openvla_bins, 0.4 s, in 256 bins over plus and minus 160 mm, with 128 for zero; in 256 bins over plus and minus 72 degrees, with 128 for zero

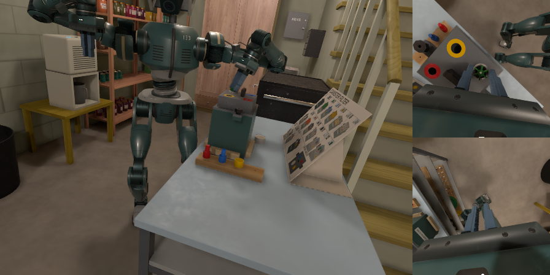R -421 -302 866, -13 91 39, -94 -23 23, 13. L 116 -207 994, -46 84 28, -22 -41 89, 36. Base. Camera 433, 13 -91 -39

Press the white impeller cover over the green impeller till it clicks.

128 128 128 128 128 128 30 139 105 121 128 128 128 83 128 128 128
